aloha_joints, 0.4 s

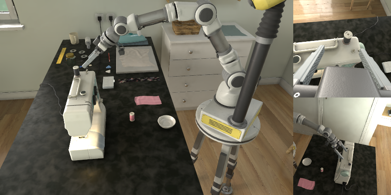R joints -38 28 1 77 -11 31 14, 578 431 1137, 59 38 -71, 54 -84 0, 80. Torso joints 250. Camera -231 1005 1629, 50 -63 -59, -78 -63 1
[-0.670, 0.489, 0.025, 1.347, -0.188, 0.541, 0.243, 1.00, 0.250]

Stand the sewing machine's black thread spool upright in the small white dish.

[-0.565, 0.558, 0.102, 1.347, -0.149, 0.369, 0.113, 1.00, 0.250]
